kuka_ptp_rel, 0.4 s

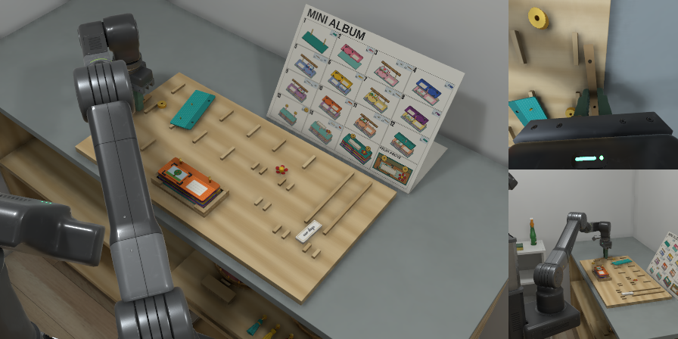R joints -36 69 32 0 79 49, 686 382 36, 0 0 -100, 21 98 0, 14. Torso joints 415. Camera -380 -340 1145, 63 24 -74, 35 -94 0

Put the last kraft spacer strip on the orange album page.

PTP_REL {A1 0.94, A2 -8.21, A3 8.61, A4 -0.03, A5 -0.31, A6 10.26}
GRIP(9.2)
